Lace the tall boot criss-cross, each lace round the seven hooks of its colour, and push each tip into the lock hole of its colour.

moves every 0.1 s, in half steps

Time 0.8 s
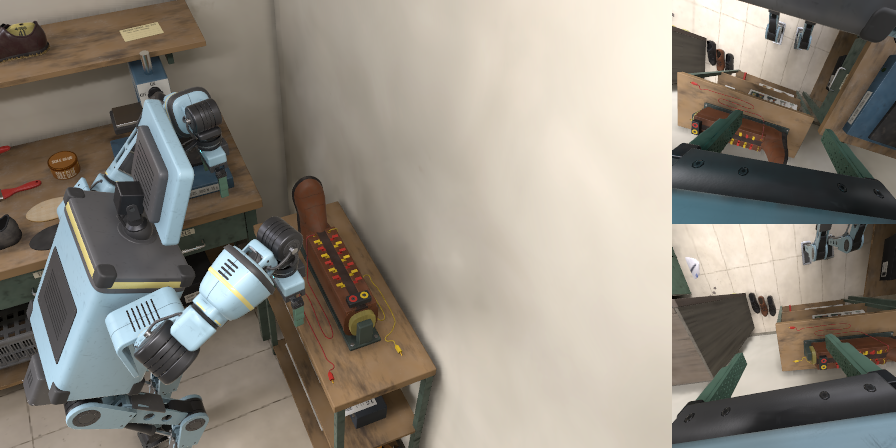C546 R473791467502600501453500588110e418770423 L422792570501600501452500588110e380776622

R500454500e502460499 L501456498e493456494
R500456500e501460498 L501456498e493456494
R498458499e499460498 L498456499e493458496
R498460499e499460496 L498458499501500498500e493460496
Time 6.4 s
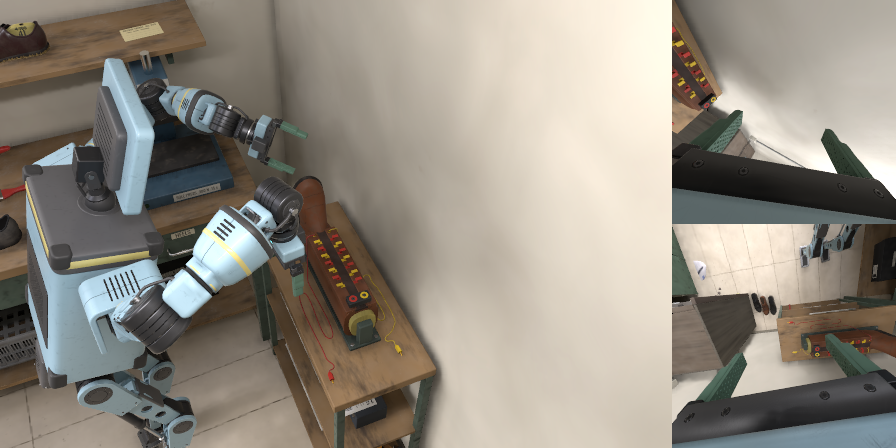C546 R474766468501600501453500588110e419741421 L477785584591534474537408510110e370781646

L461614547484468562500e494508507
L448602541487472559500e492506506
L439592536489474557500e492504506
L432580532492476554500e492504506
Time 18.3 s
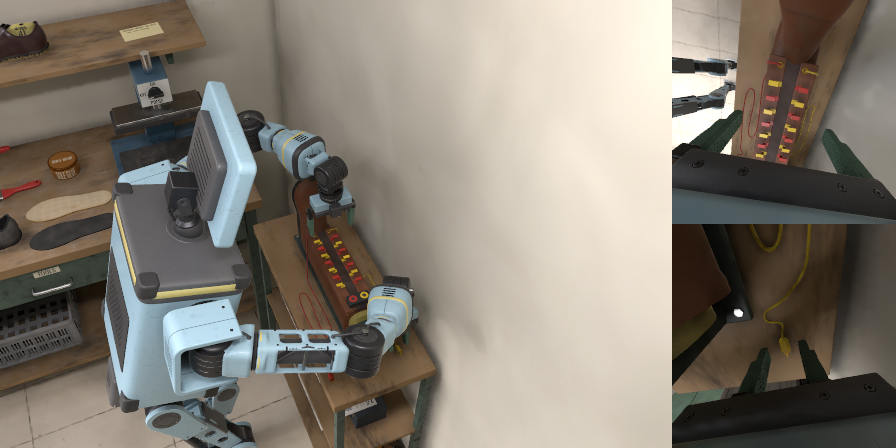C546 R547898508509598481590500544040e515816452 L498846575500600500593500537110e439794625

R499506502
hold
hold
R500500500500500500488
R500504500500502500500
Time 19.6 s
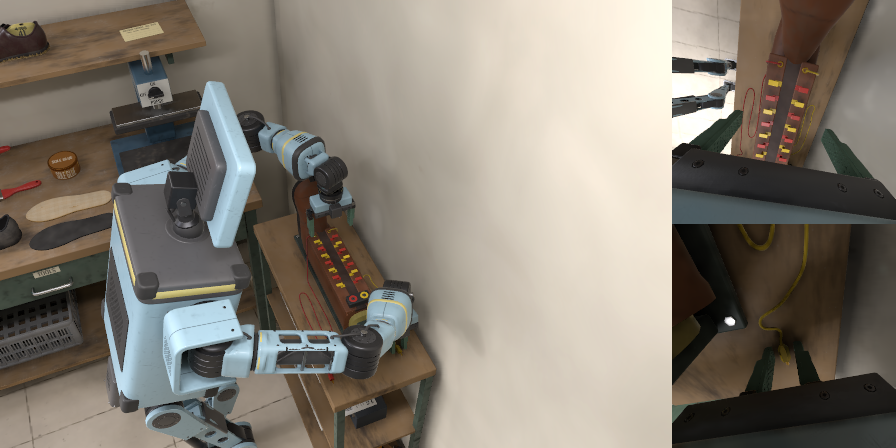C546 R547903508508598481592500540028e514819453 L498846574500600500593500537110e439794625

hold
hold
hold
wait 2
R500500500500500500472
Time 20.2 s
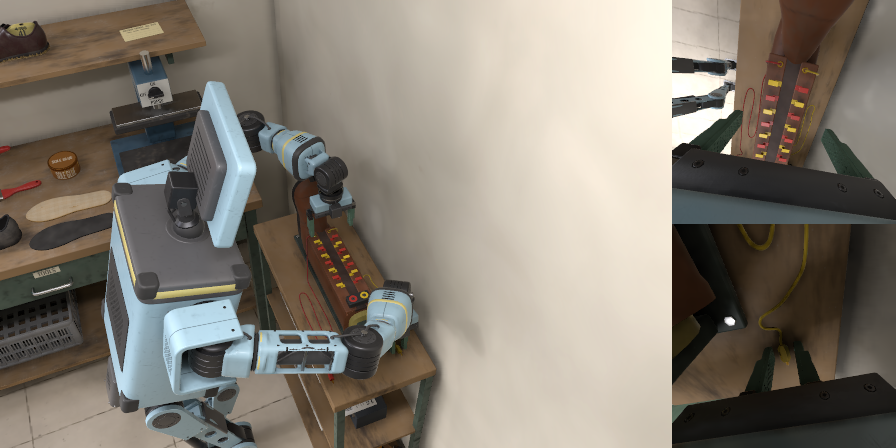C546 R547903508508598481592500540028e514819453 L498846574500600500593500537110e439795625

hold
hold
hold
L500500500500500500460
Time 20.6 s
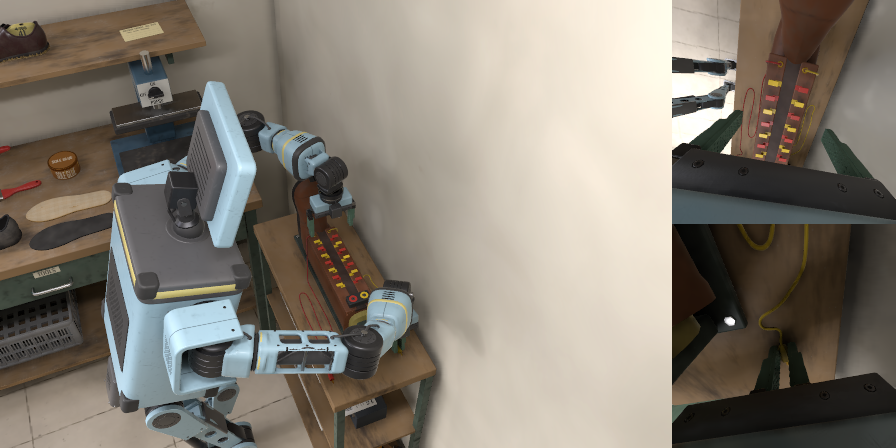C546 R547903508508598481592500540012e514819453 L498846574500600500593500537110e439794625

R500490500 L503504505500500500460
R500478500 L505508512500500500460
R501456496501496496500 L510516524
R502434492504492495500 L513522533
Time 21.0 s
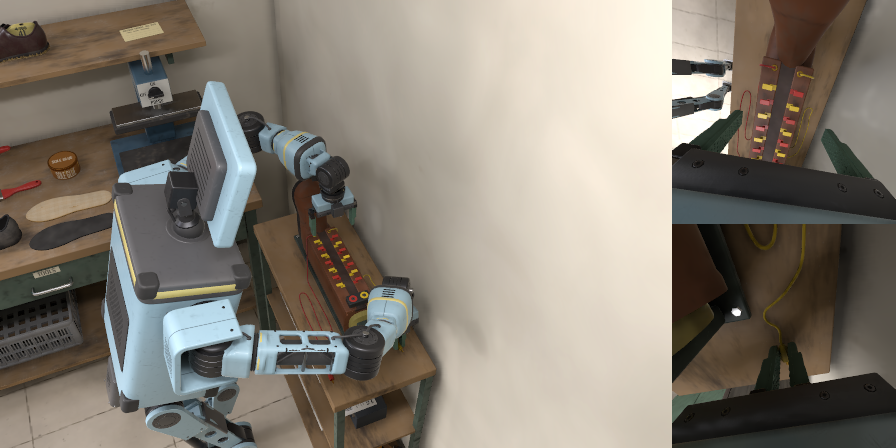C546 R547895508510598482591498542012e515816451 L499848578500600500593500537110e439796625

R505414485504490493500 L519528543
R504406478507488492500e508440446 L521534548500500500460
R505398476509484490500 L523538550500500500460
R506396473509484490500 L521536548500500500460
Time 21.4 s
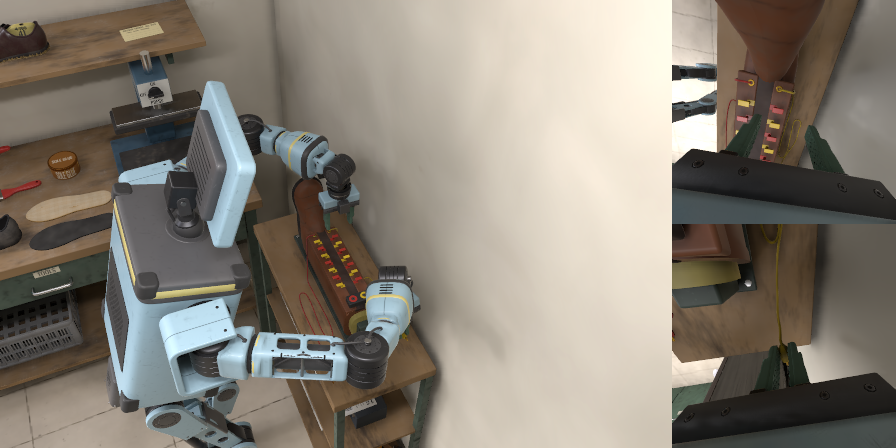C546 R548874503519598489585489551012e516804439 L504856589500600500593501537054e437799626

R506400473507484490500 L516536538500500500469
R508396473508484488500e490448436 L513536527
R508396473510484488500e486448442 L506534514
R506398473510484488500e484456443 L502532507
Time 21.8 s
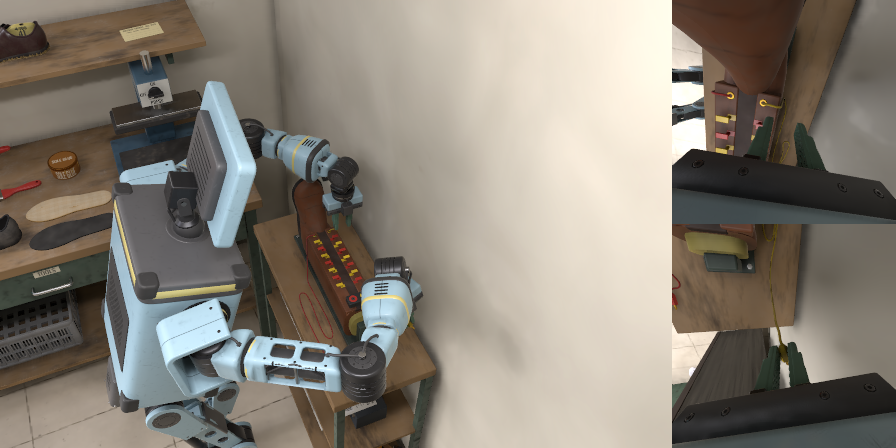C546 R549852497529596499577478560012e514793425 L506863594499600500593501537031e437803627

R505396475508484486500e480460446 L501528502
R507398477508484486500e479466450 L500528500
R510394480507484483500e478464456 L502514501
R512396481506486479500e478470460 L500512500
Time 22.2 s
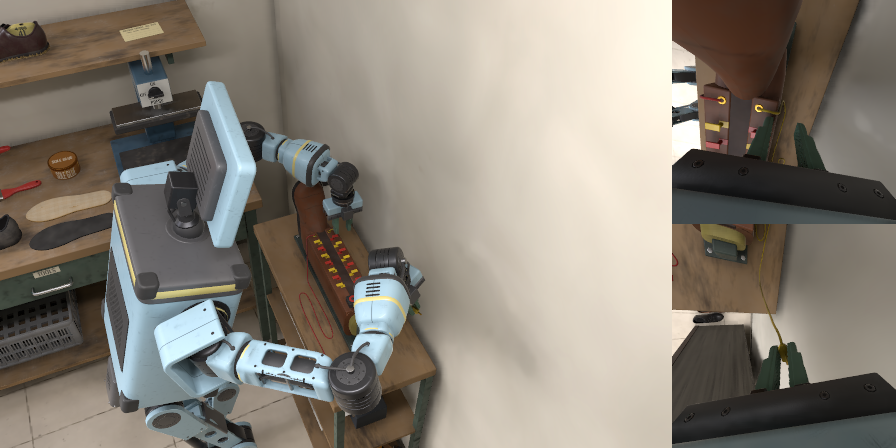C546 R551829492540591509565465567012e509785414 L506868594499600500593501537031e437806626

R515390484508486473500e479470467 L500504500
R517392486506488473500e479470471
R516390488506488473500e479470473
R518388489507488471500e478470475
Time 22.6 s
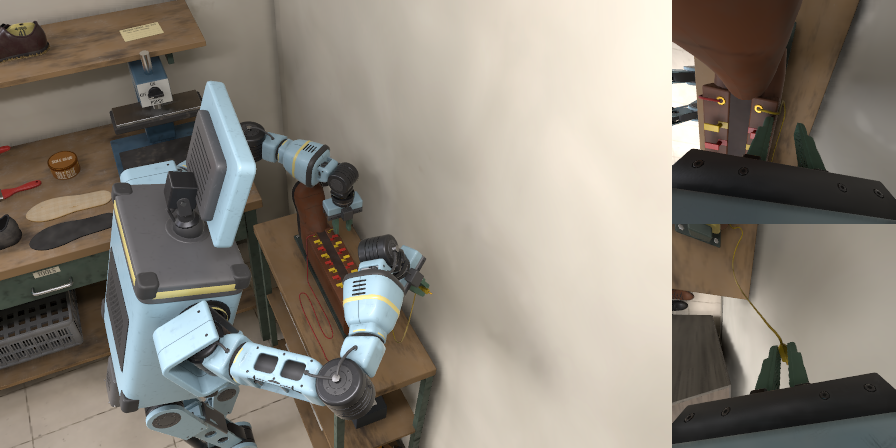C546 R554804489557580518550449571012e504779407 L506869594500600500593501537031e437806626

R516392488505488470500
R514392487505488470500
R516388488507488471500 L500500500
R516390488507488471500
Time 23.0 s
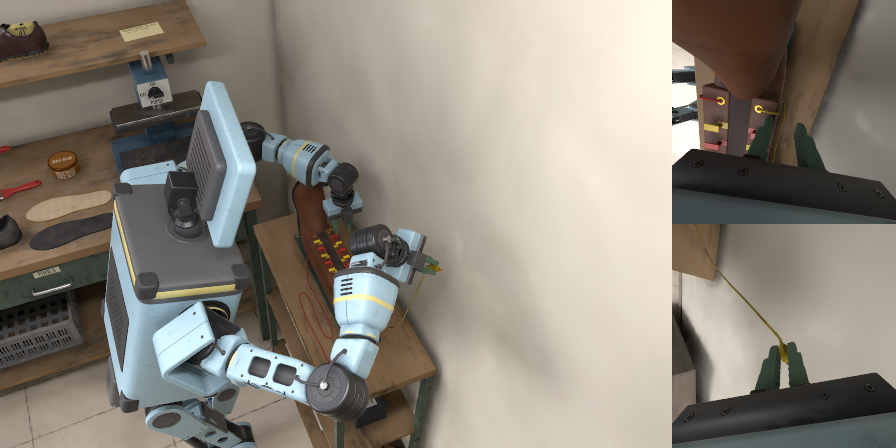C546 R557780486571565526531438572012e500774403 L506869594500600500593501537031e437806626

R516386488507488469500e482480484
R514388487507488471500e483480487
R512386487507488471500e484482489
R512388489507488469500e487482494
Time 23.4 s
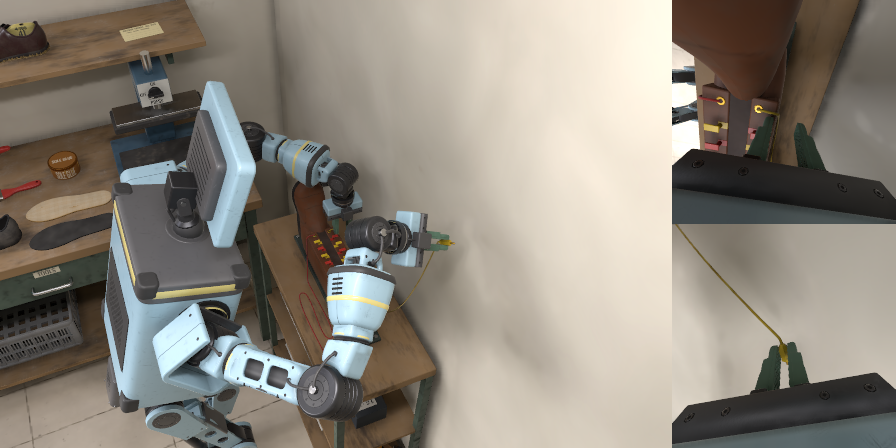C546 R560756483581547536509430571011e497770400 L506869594499600500593501537031e437806626

R508388488507490469500
R504382487506492466500
R500388487505494468500
R497386489504494466500e489480501
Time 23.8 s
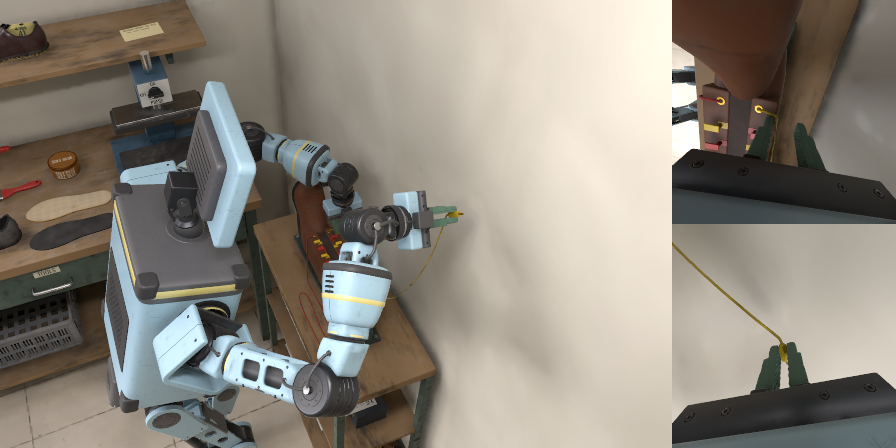C546 R561730480587525542487428568011e495767400 L506869594499600500593501537031e437806626

R493386489504494464500e489476503
R491388487504496466500e491480503
R489386486506496466500e493480508
R491386487506496464500e495480511
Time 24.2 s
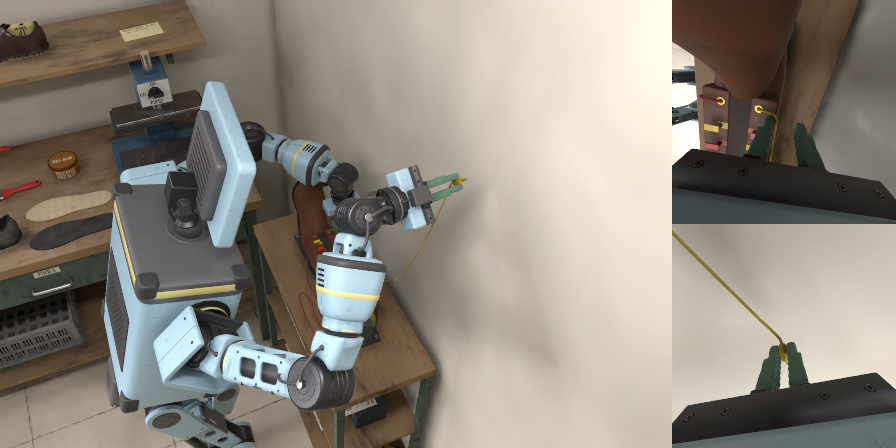C546 R559706477589500546467432565011e493762401 L506869594499600500593501537031e437806627

R491386487504498464500e496480513
R487384486504498464500e495478515
R489398488505496468500e499480518
R491416489504496474500e499484516
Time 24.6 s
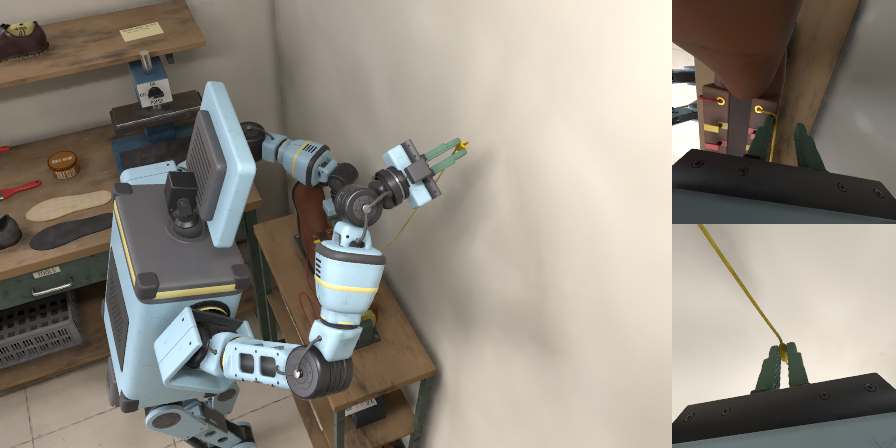C546 R556682474585477548449441562011e492757405 L506869594499600500593501537031e437806627

R493438494504498480500e497486512 L497500497
R495460494503500488500e496490507 L491498495
R501484498502500494500 L483494495
L479484492
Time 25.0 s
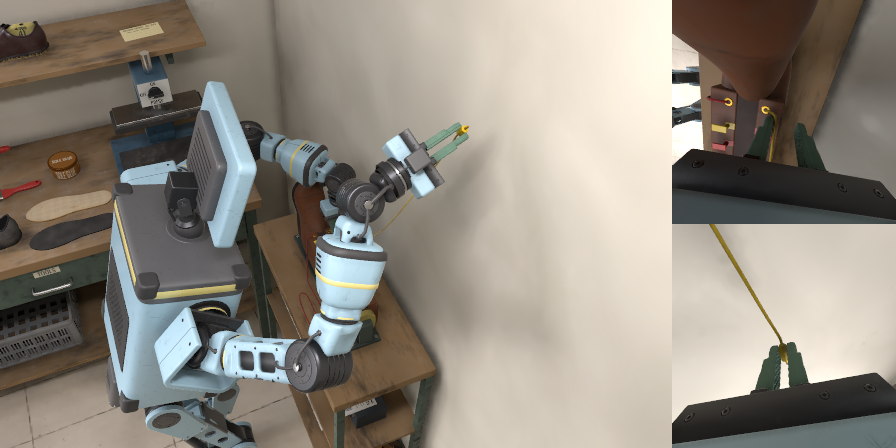C546 R555675474582470548444444561011e492755407 L503868593500600500593500537031e436806628

R500500500 L478472491
L479464492
L487474494
hold
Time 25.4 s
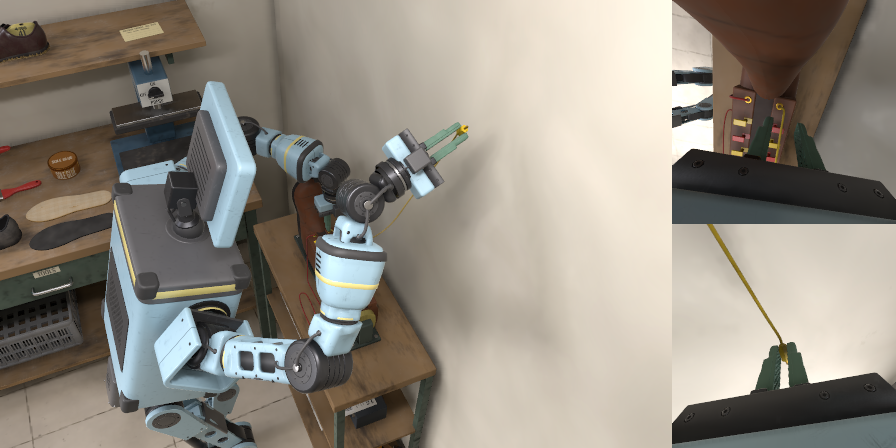C546 R555675473582469548444444561011e492755407 L500862591500600500593500537031e433803629

L500500500
hold
hold
hold
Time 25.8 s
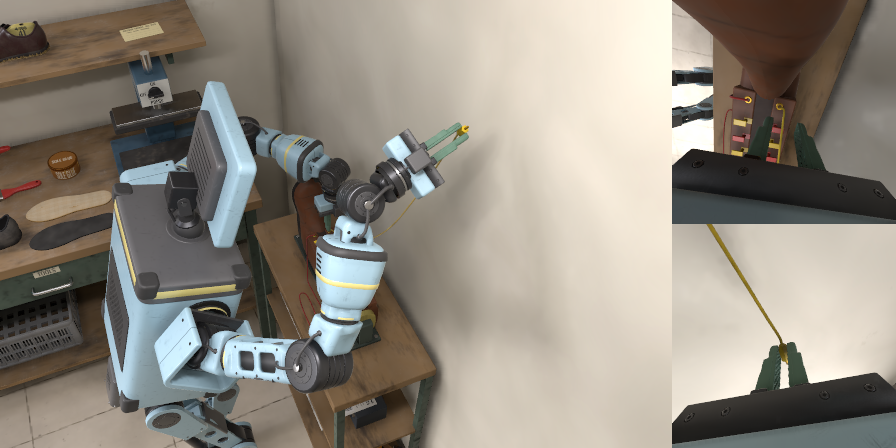C546 R555675474582470548444444561011e492755407 L500862591500600500593501537031e433803629

hold
hold
hold
hold
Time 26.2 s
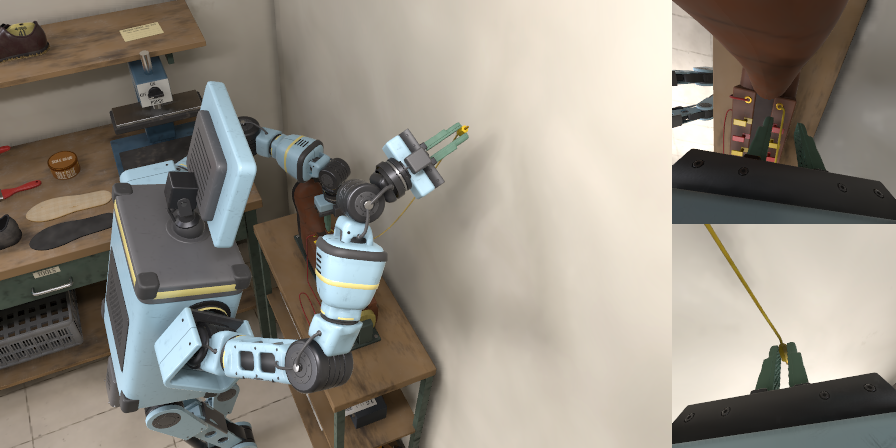C546 R555675474582470548444444561011e492755407 L500862591500600500593501537031e433803629

hold
hold
hold
hold
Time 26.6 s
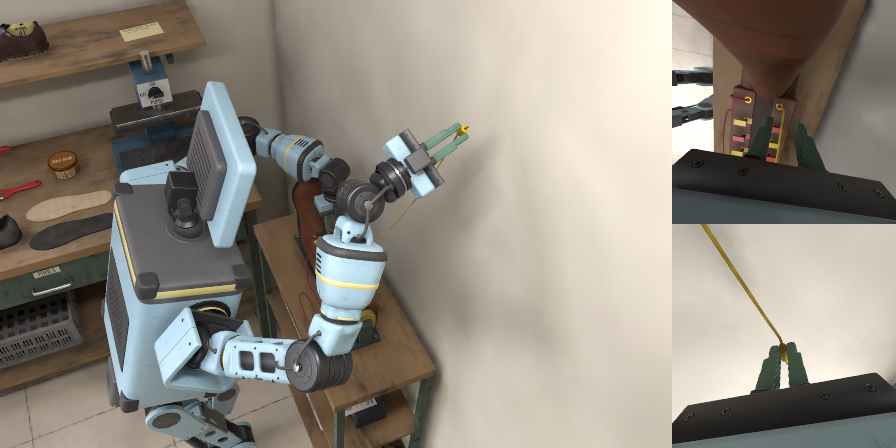C546 R555675474582470548444444561011e492755407 L500862591500600500593501537031e433803629

hold
hold
hold
R502494494 L505500483502500499496e511492493
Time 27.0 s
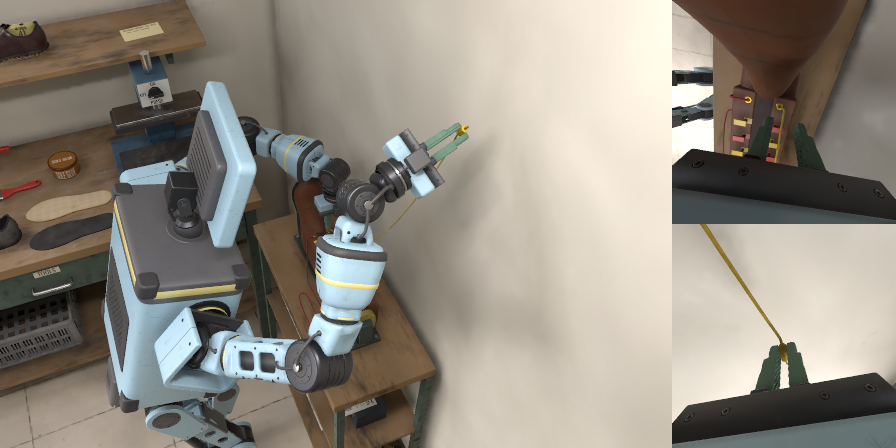C546 R556675474583470548444444561011e492755407 L500862591500600500593500537028e433803629

R503488488 L511498464e524492482
R505486485 L520488447e535492473
R506488487501498498500e507502506 L526478441e541490466
R507494492 L529464438e545482461
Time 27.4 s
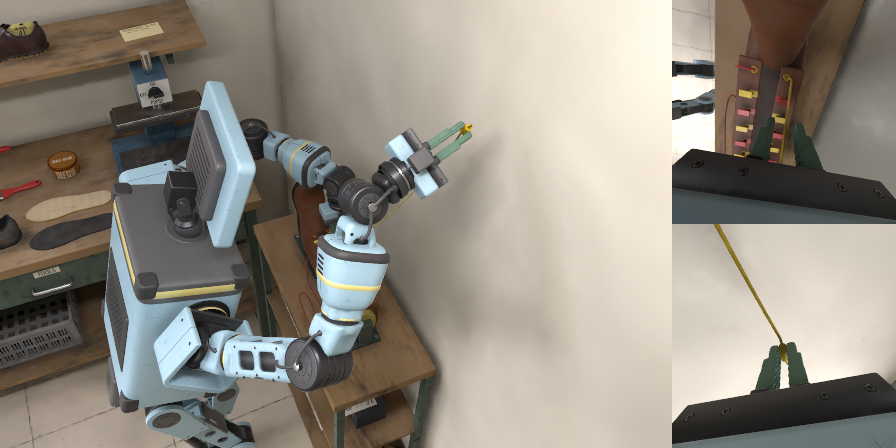C546 R556672471582469548443444561011e492754407 L505859579500600501593500537027e440801624

L531452438
R500500500 L529446438
L527446437
L528446440
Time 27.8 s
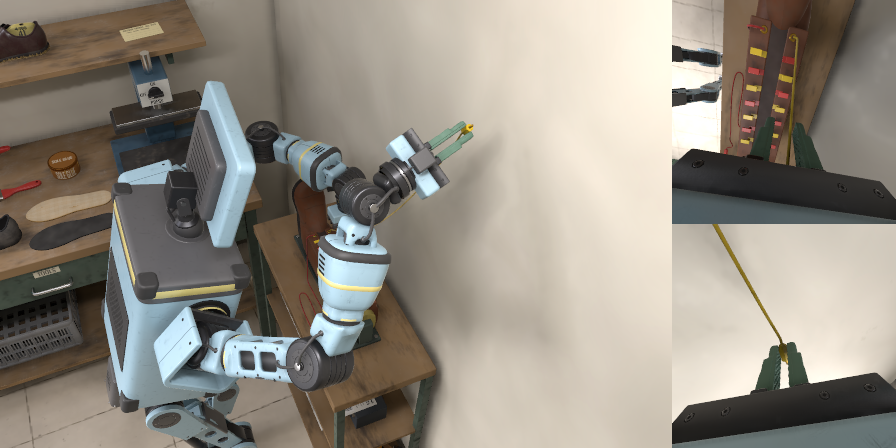C546 R557672471582469548443444561011e492755408 L511847566500600501593500537027e450796614

L528448441
L522458452
L514470467
L508484481
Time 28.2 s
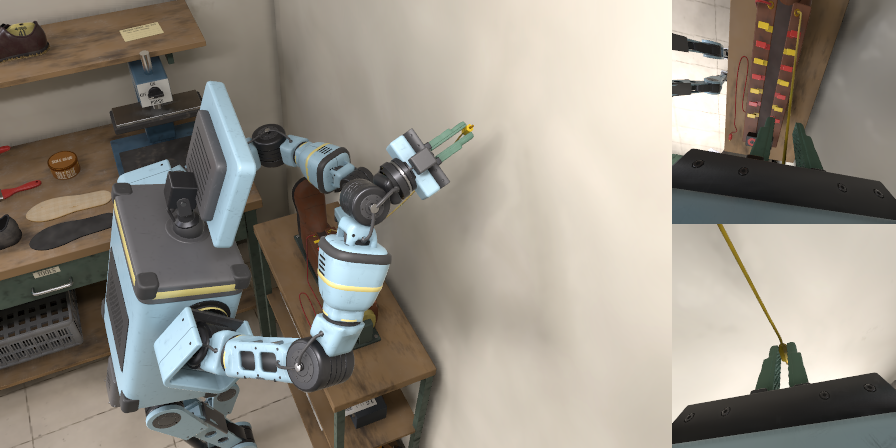C546 R557672471582469548443444561011e492755408 L515839556500600501593500537027e456792605

hold
hold
L501500502500500500474
hold
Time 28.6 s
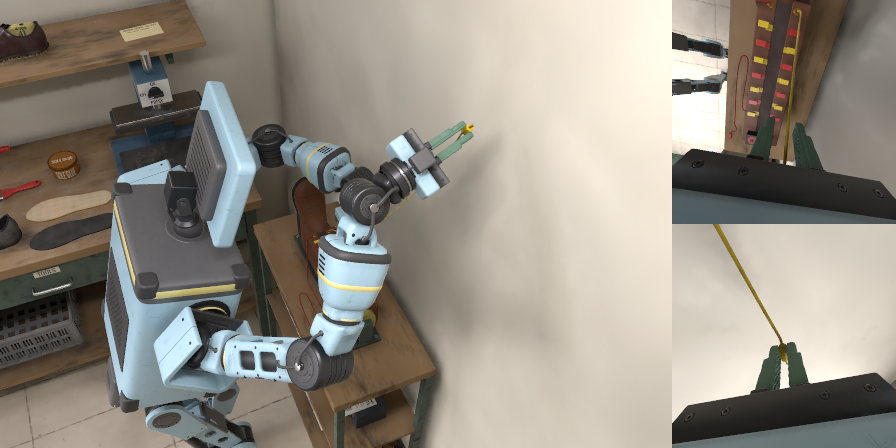C546 R557672471582469548443444561011e492755408 L516839556500600501593500537020e456791604

L500500500
hold
R499502502
R496512507499500502500
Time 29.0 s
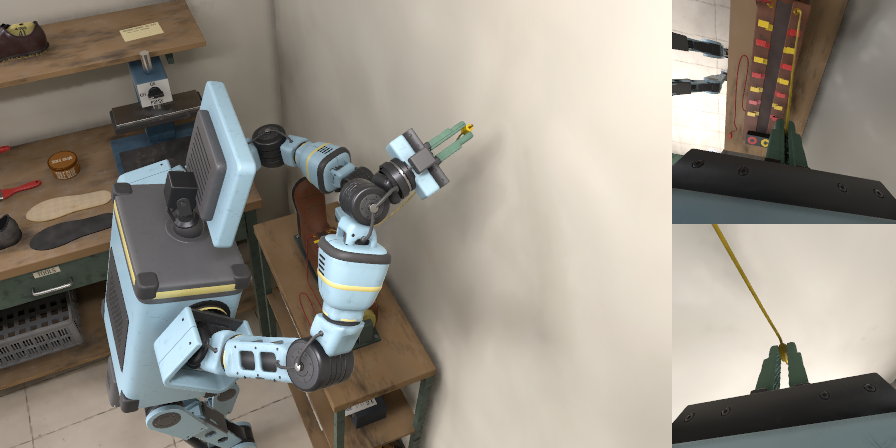C546 R556673471582469548443444561011e492755408 L516839556500600501593499537002e456791604

R495522511
R496516507499502502500
R499506504
hold
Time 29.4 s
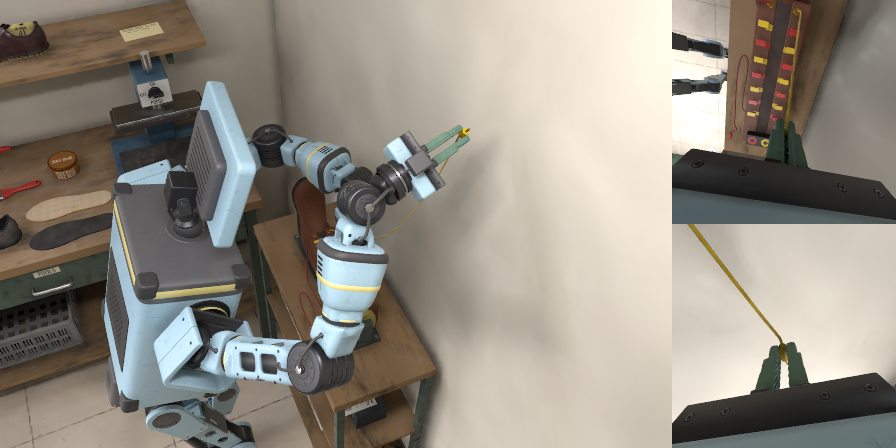C546 R556675472583470548444444561011e493756407 L516839556500600501593500537002e456791604

hold
hold
hold
hold
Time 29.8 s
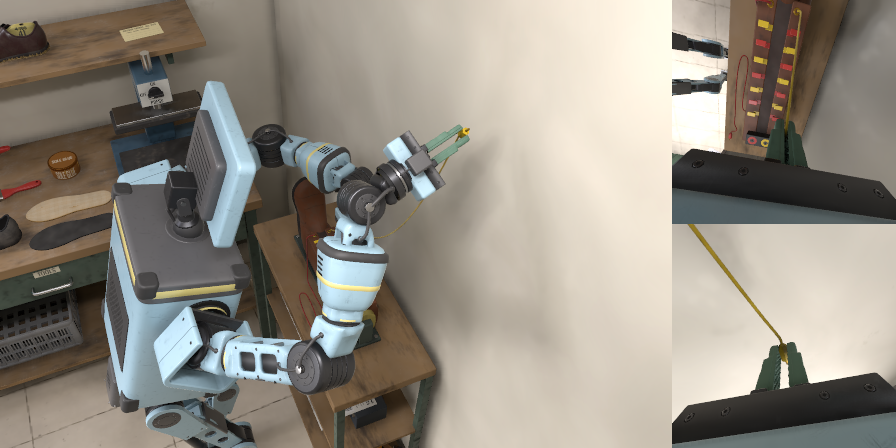C546 R556675473583470548444444561011e493756407 L516839556500600501593500537002e456791604

hold
hold
hold
hold
hold
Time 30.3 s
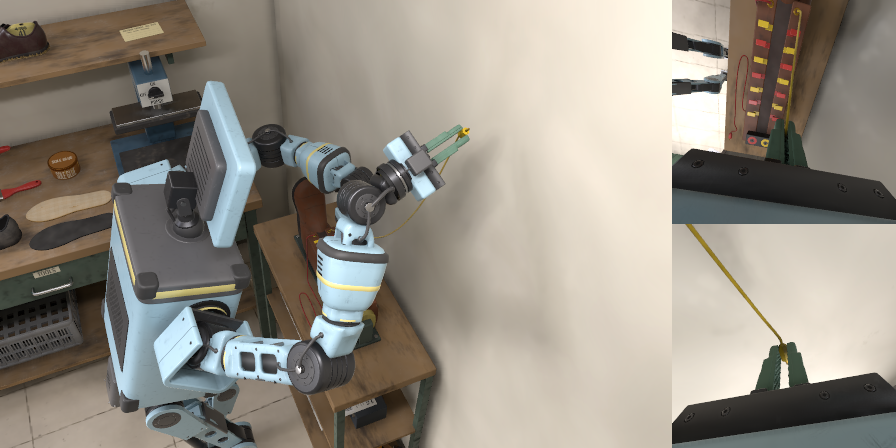C546 R556675473583470548444444561011e493756407 L516839556500600501593500537002e456791604

hold
hold
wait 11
R496514501499500502500 L479498500499500502500e490492514
R489530501498500506500 L455494503
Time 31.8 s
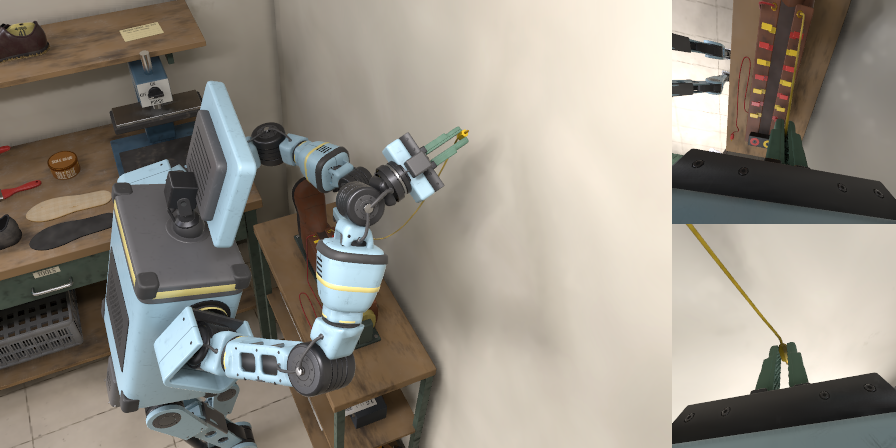C546 R555678473583471548445443561011e493756406 L513838556500600501593500537002e456791605

R487532500498502506500 L432488505
R487528500498502506500 L415484506
R488538505498502508500 L407488512
R488550507497502512500 L406494516e451494552
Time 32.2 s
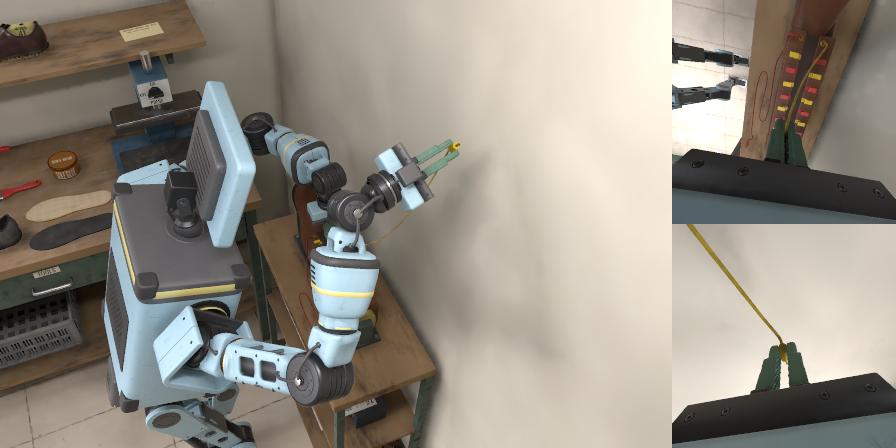C546 R552685473585476547449441563011e492759403 L494836558500600500593500537002e447790616

R488562507494504513500 L411506513
R486572511494506515500 L418516509
R486584513493506517500e494514479 L420534503
R485590514490506518500 L420548501
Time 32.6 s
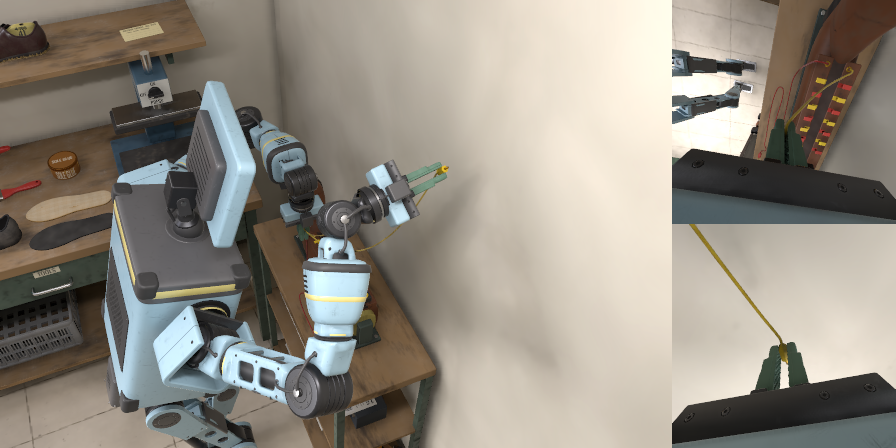C546 R549702476589488544459439568011e492763398 L476841560500600500593500537002e438791625

R483592514490506520500 L423560506
R485594516492506521500 L430566511
R485590516492506519500e498510491 L441574510
R485582514491506516500 L452580509
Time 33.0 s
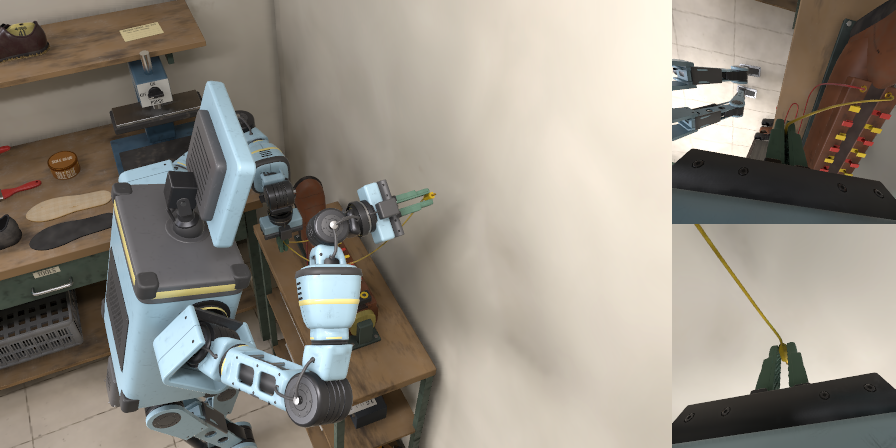C546 R546722479592504540470439573011e492766396 L461856562500600500593500537002e430799631

R485570508492506514500 L460586509e475542515
R486556504495504511500 L472588509e481542509
R489538503496502507500 L486582504
R490522499496502505500 L499568498
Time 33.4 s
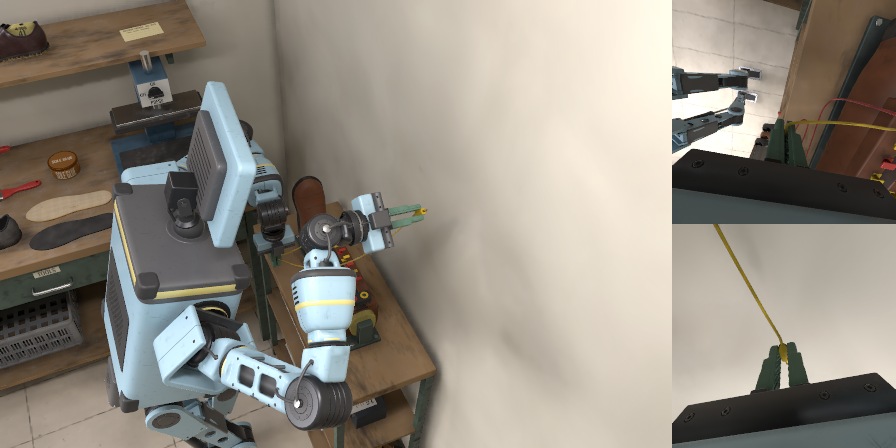C546 R543732480592511537477440576011e492768395 L456874563499600500593501537002e426809634

R491508495 L513544485
R492494493500500500500 L527518471
R493482489503498497500 L547504453
R496472486504498495500 L563498443
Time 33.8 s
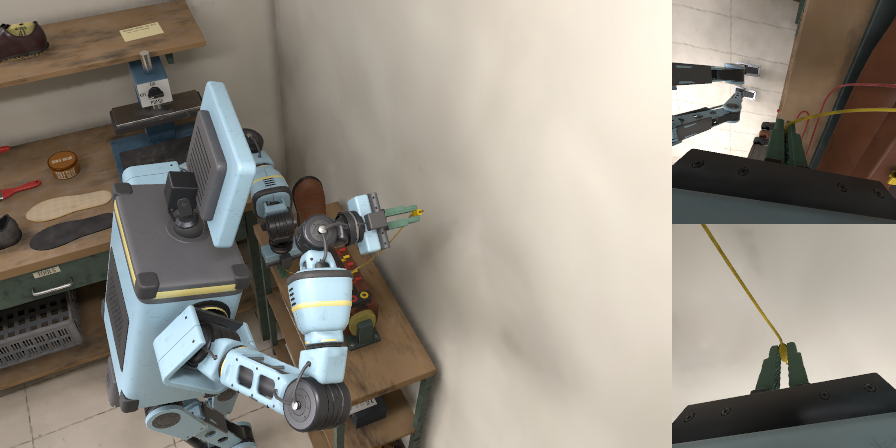C546 R541731478592511538476439576011e491768394 L464878556499600500593501537002e434814628

R497462482504498493500 L570496448
R496454484505496491500 L566492459
R494450484505496489500e488494492 L545480474e534484470
R495446482505496489500 L527464487
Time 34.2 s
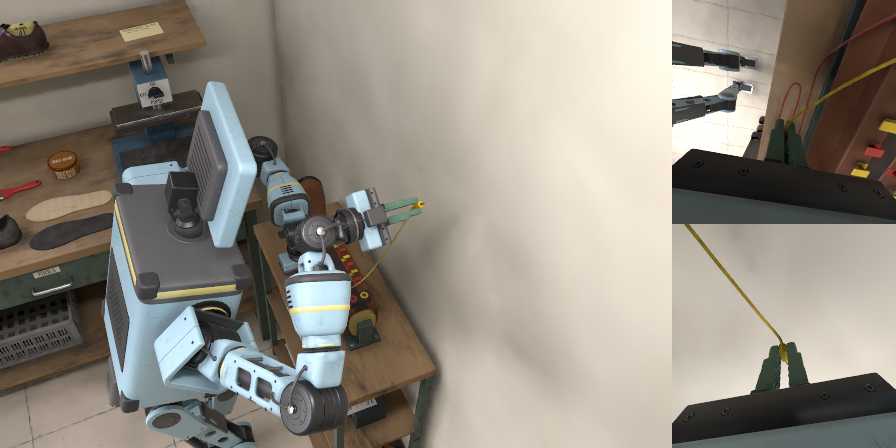C546 R540721475592503540470439573011e489767392 L476875548499600500593501537002e445813618

R493442481505496489500 L520438497
R495442482505496489500 L519420506
R497442482506496487500e505500506 L526412516
R497446482506496487500e507502506 L536418525
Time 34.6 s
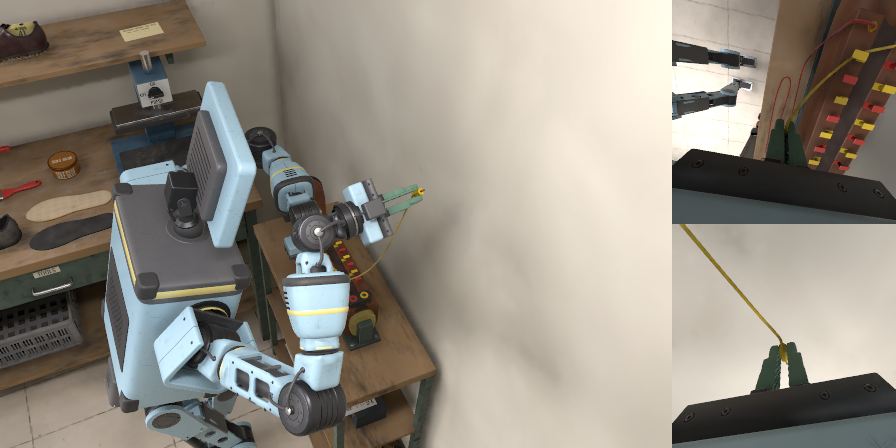C546 R539708470590494543463439570011e489767392 L481858550500600500593500537002e446804618

R496454484505496491500 L545430532
R494462484502498492500 L552446536
R493476488502498494500 L563462542
R492488491 L576476547e504484495
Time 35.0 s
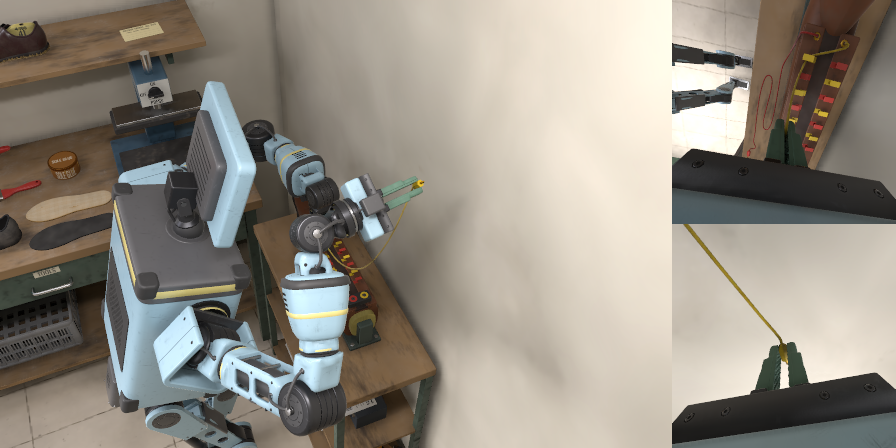C546 R538701467589488544458439568011e489766393 L494847558499600500593501537002e446798618

R493506496499500502500 L580490553e507490492
R493524502499502504500 L577504558e507500492
R495542509498504508500 L569522562e509510492
R496554513495504511500 L564534565e506516493
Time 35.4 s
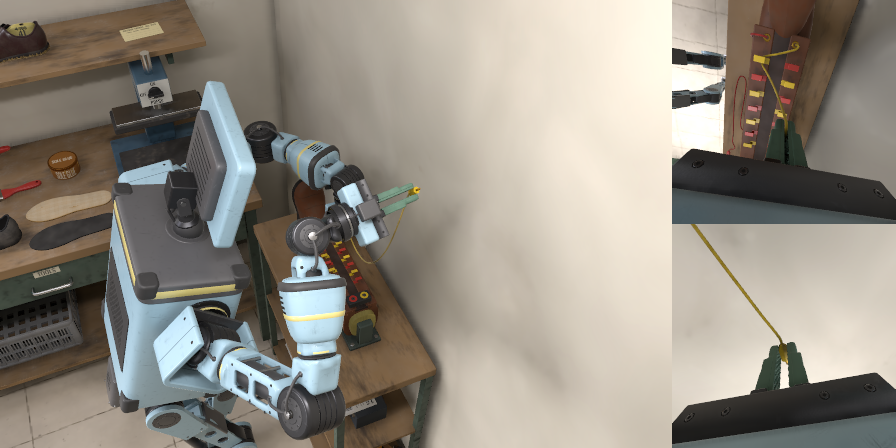C546 R536707468590493543462439569011e488767391 L510850571499600500593501537002e448797616

R495568515492504514500 L555546566e503522497
R493574517493506517500 L544556563499500498500e500526500
R495572515494506515500 L532572555
R496560513494504513500 L524578545
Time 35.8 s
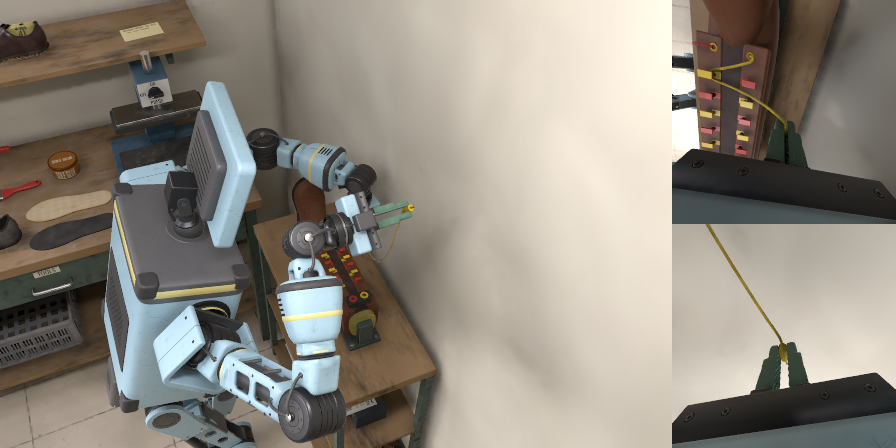C546 R535722472592504540471439574011e489769391 L519863584499600499593501537002e449803615

R497544510495502509500 L514582525
R496528507496502505500 L506578508
R497514503 L502554492
R499502502 L502530478
